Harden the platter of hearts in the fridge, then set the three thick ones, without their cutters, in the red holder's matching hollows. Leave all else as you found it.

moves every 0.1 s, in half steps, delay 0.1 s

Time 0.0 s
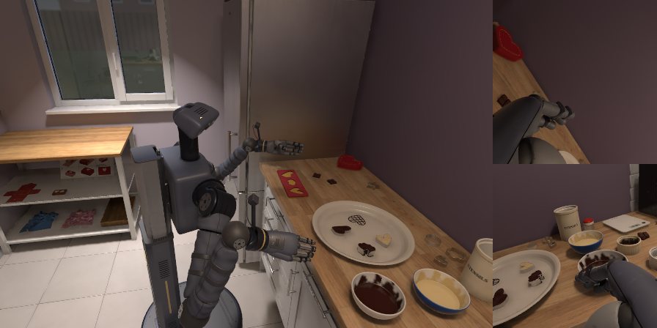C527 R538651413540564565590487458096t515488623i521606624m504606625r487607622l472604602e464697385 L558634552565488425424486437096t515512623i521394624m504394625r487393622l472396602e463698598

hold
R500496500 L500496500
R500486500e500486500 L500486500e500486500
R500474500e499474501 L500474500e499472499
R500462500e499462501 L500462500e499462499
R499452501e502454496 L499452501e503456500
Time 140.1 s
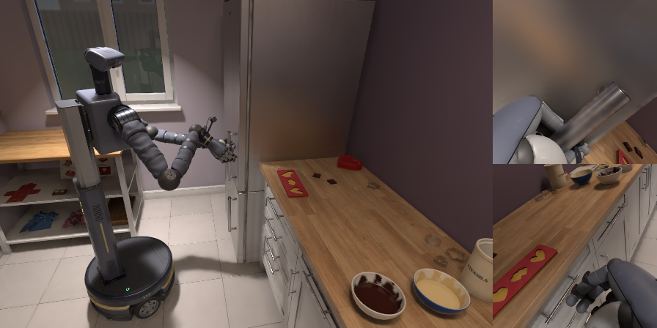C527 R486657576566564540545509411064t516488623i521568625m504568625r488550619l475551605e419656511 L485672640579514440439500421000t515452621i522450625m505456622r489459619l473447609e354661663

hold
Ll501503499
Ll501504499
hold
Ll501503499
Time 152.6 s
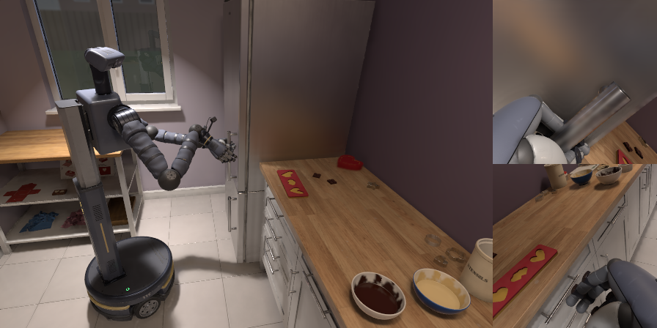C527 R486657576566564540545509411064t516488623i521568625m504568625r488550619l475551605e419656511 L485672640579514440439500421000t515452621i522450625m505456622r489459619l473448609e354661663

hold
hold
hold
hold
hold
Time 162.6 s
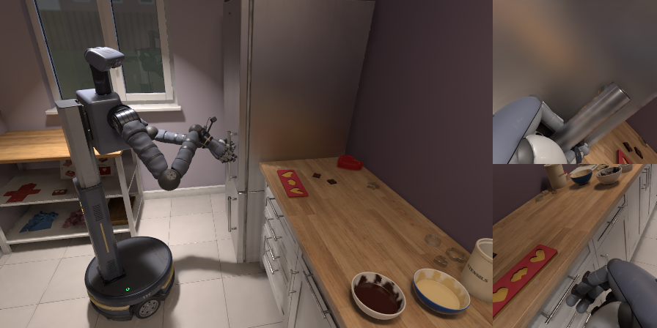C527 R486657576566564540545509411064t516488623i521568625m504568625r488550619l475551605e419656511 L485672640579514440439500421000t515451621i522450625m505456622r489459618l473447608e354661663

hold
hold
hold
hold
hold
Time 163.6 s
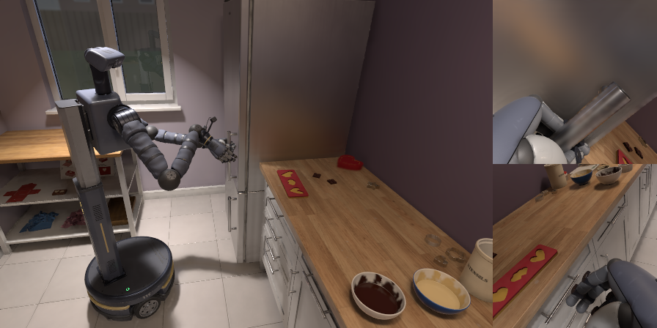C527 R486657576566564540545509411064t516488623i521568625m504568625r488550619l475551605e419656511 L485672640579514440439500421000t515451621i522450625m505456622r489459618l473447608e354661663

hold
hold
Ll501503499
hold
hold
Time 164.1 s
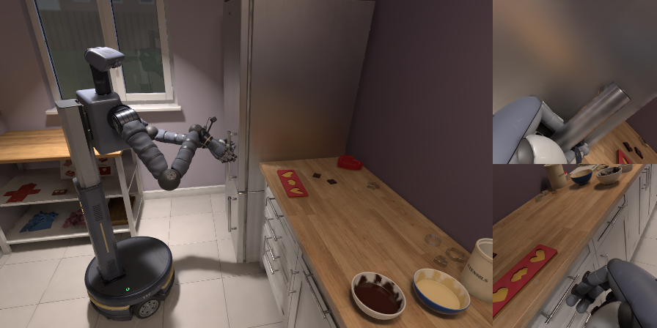C527 R486657576566564540545509411064t516488623i521568625m504568625r488550619l475551605e419656511 L485672640579514440439500421000t515451621i522450625m505456622r489459618l473447609e354661663

hold
hold
hold
hold
hold
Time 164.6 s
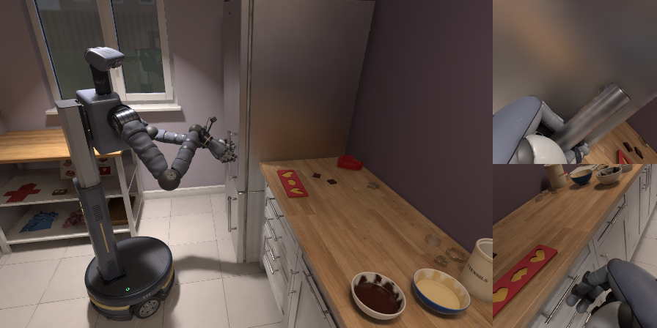C527 R486657576566564540545509411064t516488623i521568625m504568625r488550619l475551605e419656511 L485672640579514440439500421000t515451621i522450625m505456622r489459618l473447609e354661663

hold
hold
hold
hold
hold
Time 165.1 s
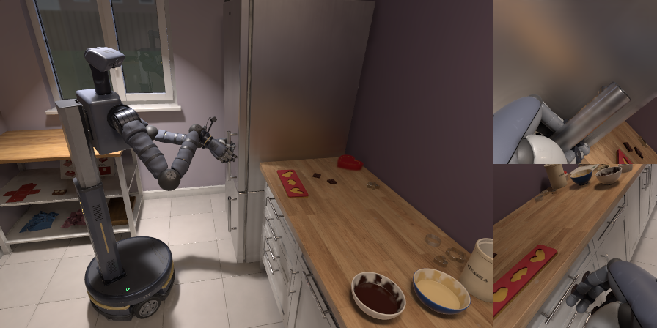C527 R486657576566564540545509411064t516488623i521568625m504568625r488550619l475551605e419656511 L485672640579514440439500421000t515451621i522450625m505456622r489459618l473447609e354661663

hold
hold
hold
hold
Ll500503499
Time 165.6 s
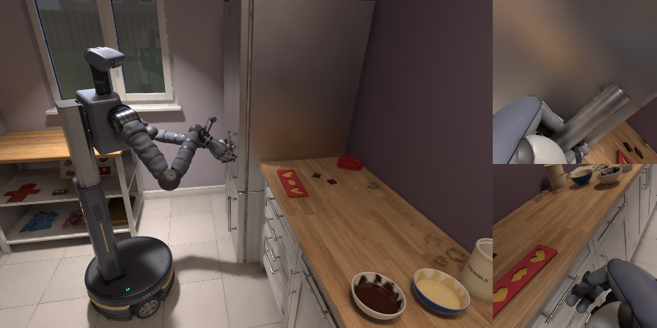C527 R486657576566564540545509411064t516488623i521568625m504568625r488550619l475551605e419656511 L485672640579514440439500421000t515451621i522450625m505456622r489459618l473447609e354661663

hold
hold
Ll501503499
hold
hold
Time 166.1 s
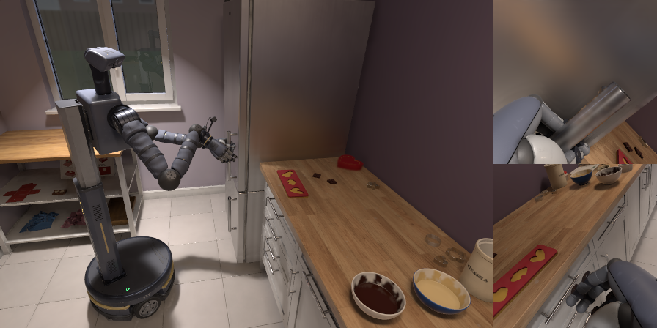C527 R486657576566564540545509411064t516488623i521568625m504568625r488550619l475551605e419656511 L485672640579514440439500421000t515451621i522450625m505456622r489459618l473448609e354661663

hold
hold
hold
hold
hold
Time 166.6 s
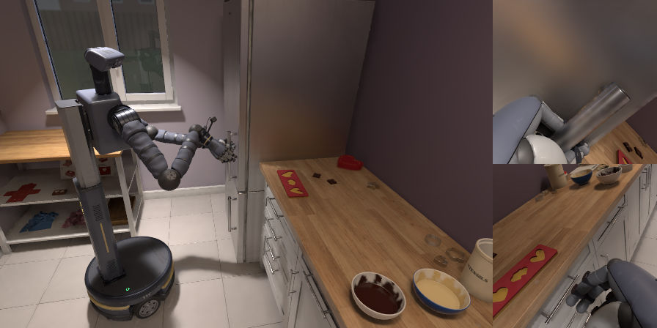C527 R486657576566564540545509411064t516488623i521568625m504568625r488550619l475551605e419656511 L485672640579514440439500421000t515451621i522450625m505456622r489459618l473448609e354661663

hold
hold
hold
hold
hold
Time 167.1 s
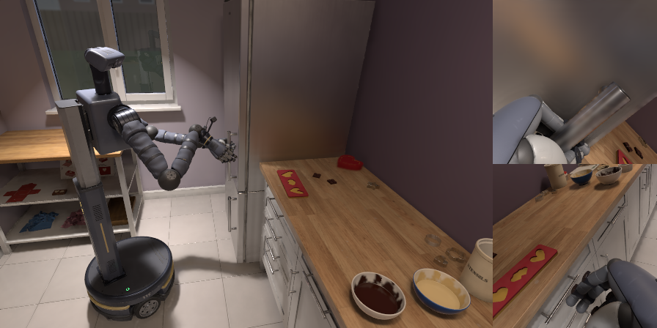C527 R486657576566564540545509411064t516488623i521568625m504568625r488550619l475551605e419656511 L485672640579514440439500421000t515451621i522450625m505456622r489459618l473448609e354661663

hold
hold
hold
hold
hold
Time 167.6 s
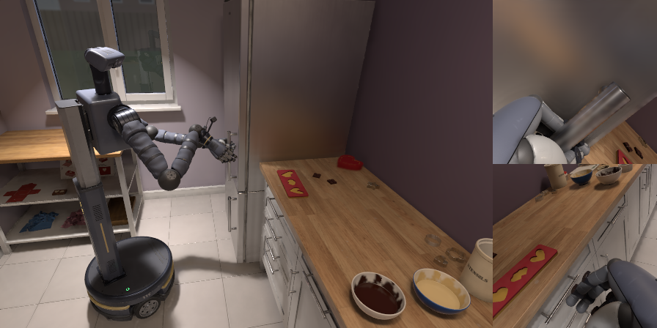C527 R486657576566564540545509411064t516488623i521568625m504568625r488550619l475551605e419656511 L485672640579514440439500421000t515451621i522450625m505456622r489459618l473448609e354661663

hold
hold
hold
hold
hold
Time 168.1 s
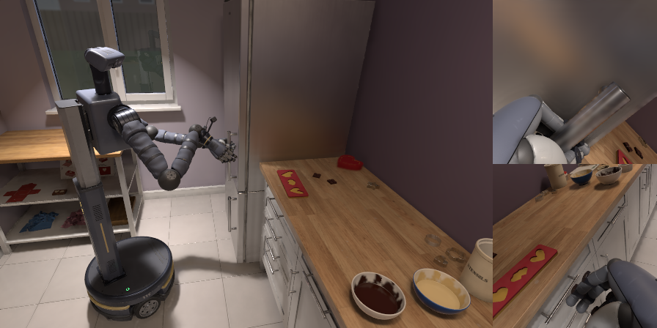C527 R486657576566564540545509411064t516488623i521568625m504568625r488550619l475551605e419656511 L485672640579514440439500421000t515451621i522450625m505456622r489459618l473448609e354661663

hold
hold
hold
hold
hold
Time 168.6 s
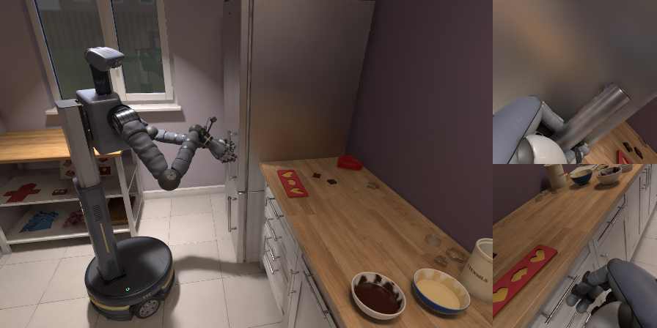C527 R486657576566564540545509411064t516488623i521568625m504568625r488550619l475551605e419656511 L485672640579514440439500421000t515451621i522450625m505456622r489459618l473448609e354661663

hold
hold
Ll501503499
hold
hold
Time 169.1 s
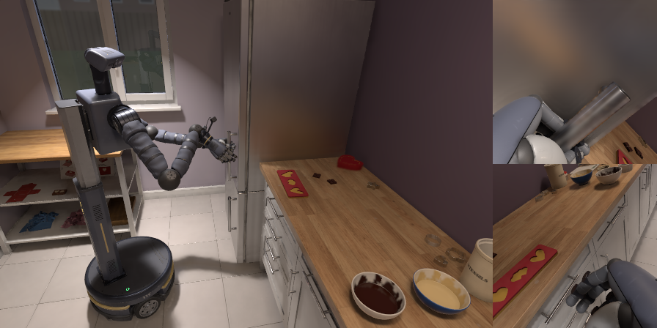C527 R486657576566564540545509411064t516488623i521568625m504568625r488550619l475551605e419656511 L485672640579514440439500421000t515451621i522450625m505456622r489459618l473447609e354661663

hold
hold
hold
hold
hold
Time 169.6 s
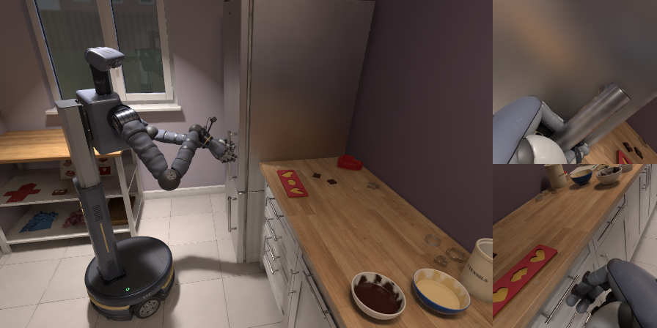C527 R486657576566564540545509411064t516488623i521568625m504568625r488550619l475551605e419656511 L485672640579514440439500421000t515451621i522450625m505456622r489459618l473447609e354661663

hold
hold
hold
hold
hold
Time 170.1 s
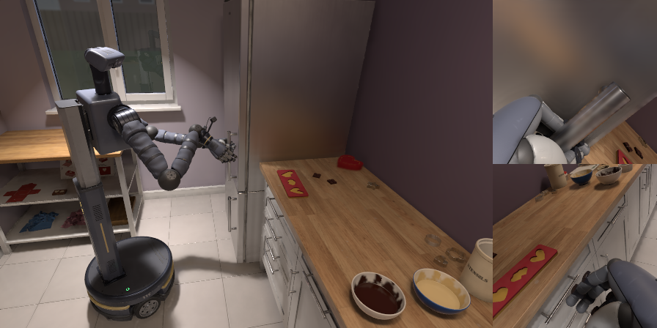C527 R486657576566564540545509411064t516488623i521568625m504568625r488550619l475551605e419656511 L485672640579514440439500421000t515451621i522451625m505456622r489459618l473447609e354661663

hold
hold
hold
hold
hold
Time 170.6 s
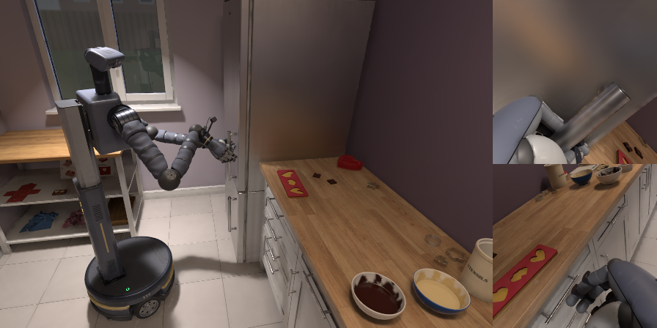C527 R486657576566564540545509411064t516488623i521568625m504568625r488550619l475551605e419656511 L485672640579514440439500421000t515451621i522451625m505456622r489459618l473447609e354661663

hold
hold
hold
hold
hold
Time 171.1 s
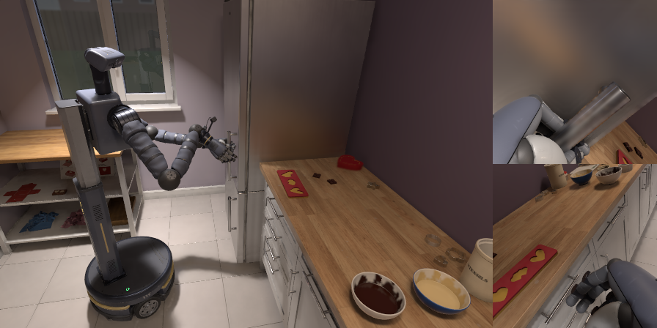C527 R486657576566564540545509411064t516488623i521568625m504568625r488550619l475551605e419656511 L485672640579514440439500421000t515451621i522451625m505456622r489459618l473447609e354661663

hold
hold
hold
hold
hold
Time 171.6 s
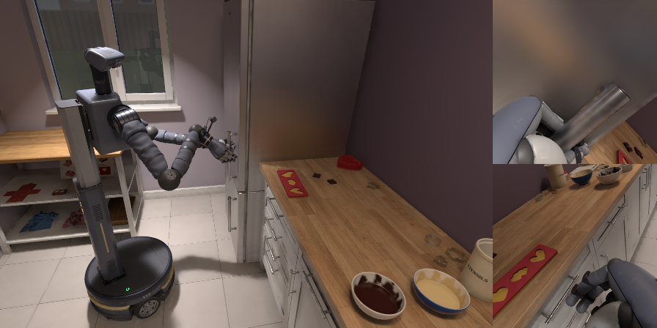C527 R486657576566564540545509411064t516488623i521568625m504568625r488550619l475551605e419656511 L485672640579514440439500421000t515451621i522451625m505456622r489459618l473447609e354661663

hold
hold
hold
hold
hold
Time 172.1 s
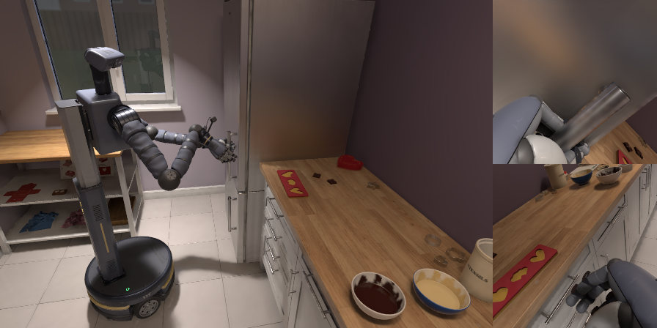C527 R486657576566564540545509411064t516488623i521568625m504568625r488550619l475551605e419656511 L485672640579514440439500421000t515451621i522451625m505456622r489459618l473447609e354661663

hold
hold
hold
hold
hold
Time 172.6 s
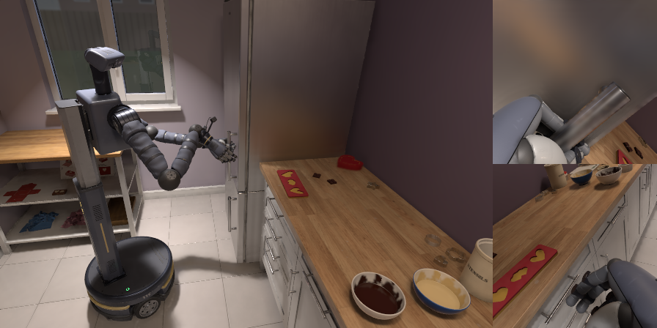C527 R486657576566564540545509411064t516488623i521568625m504568625r488550619l475551605e419656511 L485672640579514440439500421000t515451621i522451625m505456622r489459618l473447609e354661663

hold
hold
hold
Li495530482
hold
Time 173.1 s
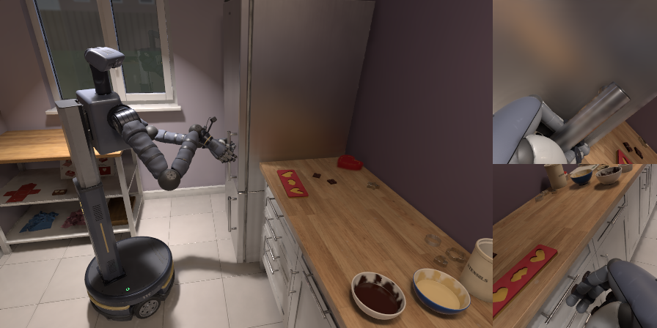C527 R486657576566564540545509411064t516488623i521568625m504568625r488550619l475551605e419656511 L485672640579514440439500421000t515451621i522451625m505456622r489459618l473447609e354661663

hold
hold
hold
hold
hold
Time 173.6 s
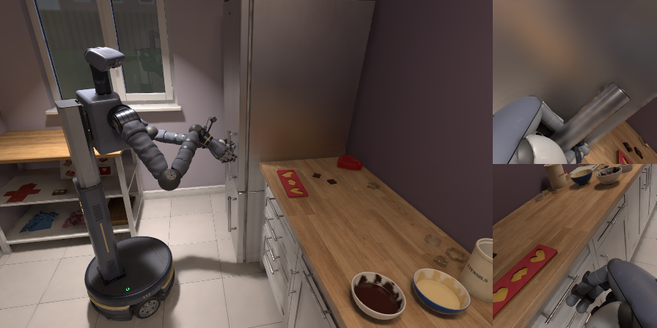C527 R486657576566564540545509411064t516488623i521568625m504568625r488550619l475551605e419656511 L485672640579514440439500421000t515451621i522451625m505456622r489459618l473447609e354661663

hold
hold
hold
hold
hold
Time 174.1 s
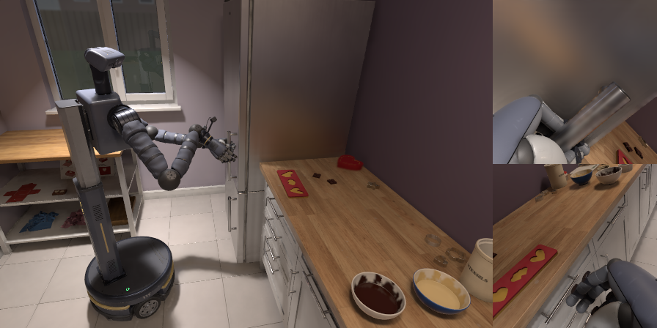C527 R486657576566564540545509411064t516488623i521568625m504568625r488550619l475551605e419656511 L485672640579514440439500421000t515451621i522451625m505456622r489459618l473447609e354661663

hold
hold
hold
hold
hold
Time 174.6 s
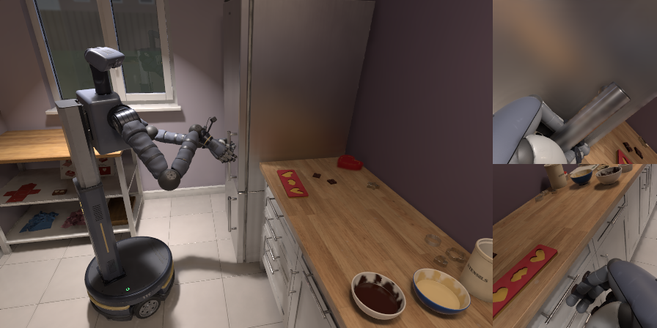C527 R486657576566564540545509411064t516488623i521568625m504568625r488550619l475551605e419656511 L485672640579514440439500421000t515451621i522451625m505456622r489459618l473447609e354661663

hold
hold
hold
hold
hold
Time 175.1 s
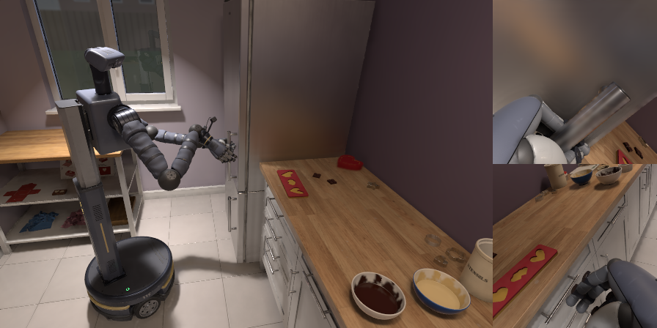C527 R486657576566564540545509411064t516488623i521568625m504568625r488550619l475551605e419656511 L485672640579514440439500421000t515451621i522451625m505456622r489459618l473447609e354661663

hold
hold
hold
hold
hold
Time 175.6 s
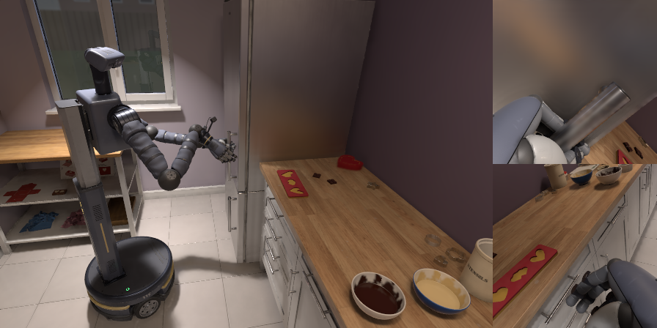C527 R486657576566564540545509411064t516488623i521568625m504568625r488550619l475551605e419656511 L485672640579514440439500421000t515451621i522451625m505456622r489459618l473447609e354661663

hold
hold
hold
hold
hold
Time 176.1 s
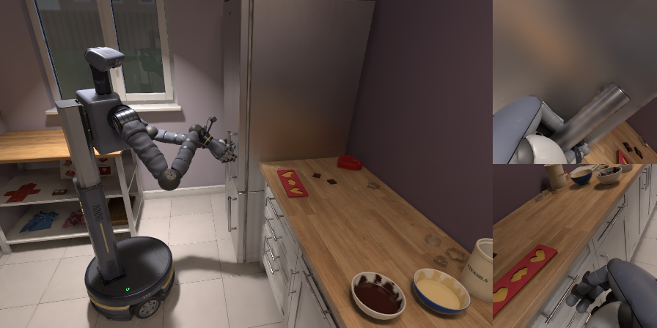C527 R486657576566564540545509411064t516488623i521568625m504568625r488550619l475551605e419656511 L485672640579514440439500421000t515451621i522451625m505456622r489459618l473447609e354661663

hold
hold
hold
hold
hold
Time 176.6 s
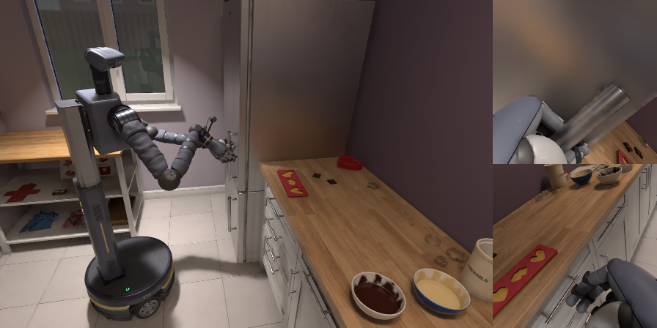C527 R486657576566564540545509411064t516488623i521568625m504568625r488550619l475551605e419656511 L485672640579514440439500421000t515451621i522451625m505456622r489459618l473447609e354661663

hold
hold
hold
hold
hold
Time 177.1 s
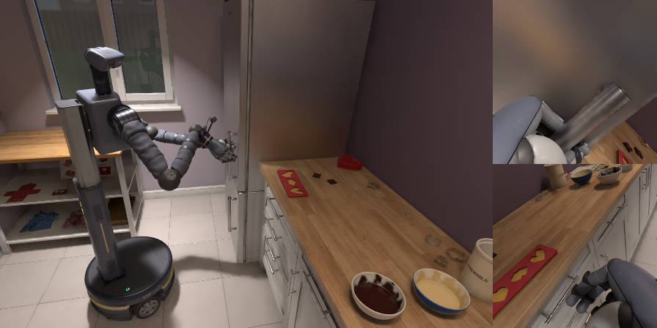C527 R486657576566564540545509411064t516488623i521568625m504568625r488550619l475551605e419656511 L485672640579514440439500421000t515451621i522451625m505456622r489459618l473447609e354661663

hold
hold
hold
hold
hold
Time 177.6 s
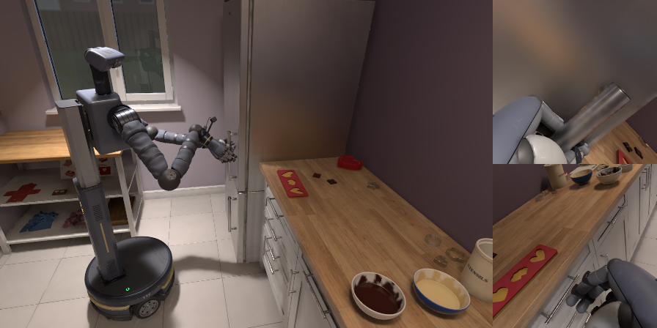C527 R486657576566564540545509411064t516488623i521568625m504568625r488550619l475551605e419656511 L485672640579514440439500421000t515451621i522451625m505456622r489459618l473447609e354661663

hold
hold
hold
hold
hold
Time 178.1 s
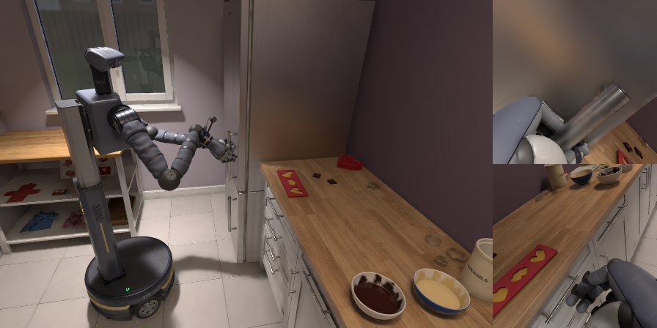C527 R486657576566564540545509411064t516488623i521568625m504568625r488550619l475551605e419656511 L485672640579514440439500421000t515451621i522451625m505456622r489459618l473447609e354661663

hold
hold
hold
hold
hold
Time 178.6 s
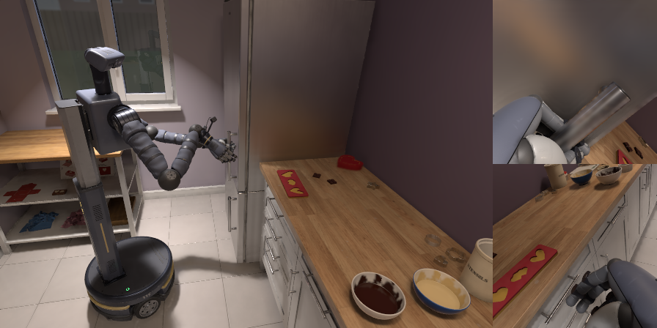C527 R486657576566564540545509411064t516488623i521568625m504568625r488550619l475551605e419656511 L485672640579514440439500421000t515451621i522451625m505456622r489459618l473447609e354661663

hold
hold
hold
hold
hold
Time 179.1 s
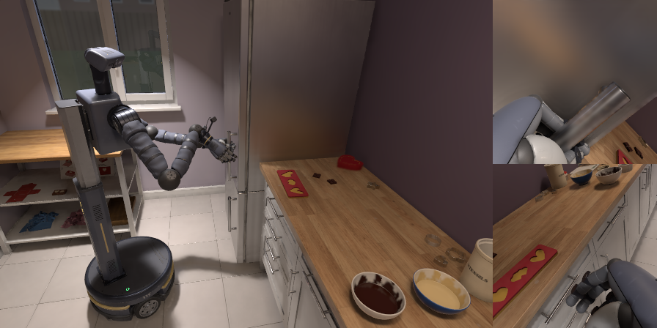C527 R486657576566564540545509411064t516488623i521568625m504568625r488550619l475551605e419656511 L485672640579514440439500421000t515451621i522451625m505456622r489459618l473447609e354661663

hold
hold
hold
hold
hold
